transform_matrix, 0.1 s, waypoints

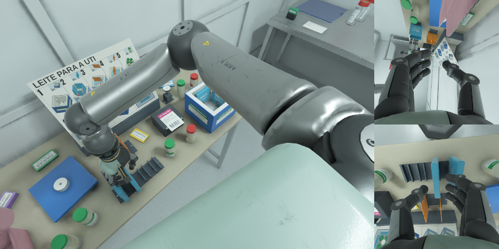R 434 28 145, -1 0 -100, -20 98 0, 36, tips 0 -27 145, 23 26 146, 0 26 146, -23 25 147. L 442 461 411, 30 -65 -70, 91 42 0, 24, tips 0 21 145, 23 -20 146, 0 -20 146, -23 -20 146. Base. Camera 115 -34 786, 48 -30 -82, -53 -85 0
right matrix: -0.980 -0.199 -0.007 0.434 -0.199 0.980 -0.005 0.028 0.008 -0.003 -1.000 0.145; gripper: 0.036; thumb: 0.000 -0.027 0.145; index: 0.023 0.026 0.146; middle: 0.000 0.026 0.146; ring: -0.023 0.025 0.147
left matrix: -0.294 0.908 0.299 0.442 0.639 0.420 -0.645 0.461 -0.711 0.001 -0.703 0.411; gripper: 0.024; thumb: 0.000 0.021 0.145; index: 0.023 -0.020 0.146; middle: 0.000 -0.020 0.146; ring: -0.023 -0.020 0.146
base: 0.000 0.000 0.000

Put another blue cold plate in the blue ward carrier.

right matrix: -0.978 -0.208 -0.009 0.438 -0.208 0.978 -0.006 0.031 0.010 -0.004 -1.000 0.113; thumb: 0.000 -0.028 0.145; ring: -0.023 0.026 0.147
left matrix: -0.294 0.908 0.300 0.442 0.639 0.420 -0.644 0.460 -0.710 0.002 -0.704 0.411; thumb: 0.000 0.022 0.145
base: 0.000 0.000 -0.001
